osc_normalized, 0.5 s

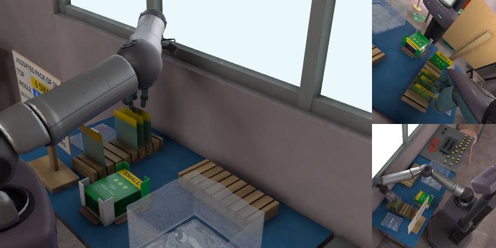R 497 363 139, 16 5 -98, -94 -29 -17, 6, tips 16 32 124, 16 62 125, 6 44 74, -10 40 66, -21 39 59. Base. Camera 51 -711 707, 43 77 -48, 87 -49 1

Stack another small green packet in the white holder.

[0.009, 0.001, -0.038, 0.000, 0.000, 0.000, 0.99, 0.000, 0.052, -0.008, 0.007, -0.060, -0.007, 0.001, 0.001, -0.019, -0.003, 0.000, -0.017, 0.002, -0.001, -0.014, 0.000, 0.000, 0.000]
